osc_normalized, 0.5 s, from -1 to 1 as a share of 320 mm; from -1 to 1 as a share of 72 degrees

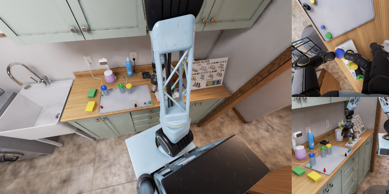R 496 -143 1055, 0 0 -100, 73 -68 0, 23, tips 0 -26 158, 30 98 176, 0 21 161, -30 94 176. Camera 6 173 1732, 53 -24 -81, -41 -91 0

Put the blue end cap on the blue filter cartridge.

[-0.061, -0.426, 0.047, -0.001, 0.005, 0.251, 0.89, 0.000, 0.000, 0.000, 0.000, 0.000, 0.000, 0.000, 0.000, 0.000, 0.000, 0.000, 0.000]
